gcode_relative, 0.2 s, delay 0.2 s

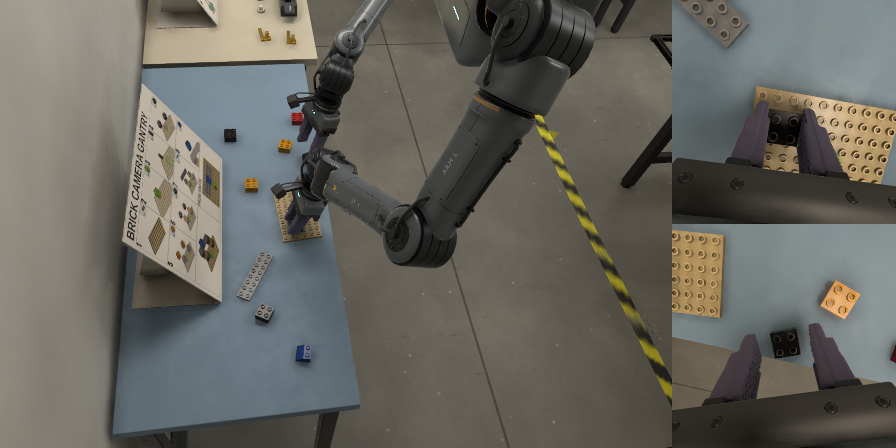R 299 -151 64, 30 13 -95, 40 -92 0, 49. L 353 72 32, 33 4 -94, 12 -99 0, 31. Base. Camera 414 840 1127, -12 -57 -82, -99 11 7

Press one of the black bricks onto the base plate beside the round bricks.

T2 G91 G1 X-0.2 Y1.0 Z-2.1 A0.0 B0.0 C0.0 S20.2
